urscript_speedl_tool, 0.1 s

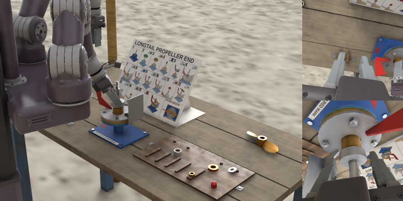R -139 797 1732, 48 86 13, -25 -1 97, 66. L -242 638 1974, 0 100 0, 71 0 -71, 30. Base. Camera 945, 0 42 91, 100 0 0

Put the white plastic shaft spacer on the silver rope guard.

speedl(in_tool([0.000, -0.067, -0.175, 0.06, 0.12, -0.04]), a=5) # right
rq_move(77) # right
speedl(in_tool([0.000, 0.000, 0.000, 0.00, 0.00, 0.00]), a=5) # left
rq_move(173) # left
set_base([0.000, 0.000, 0.00])
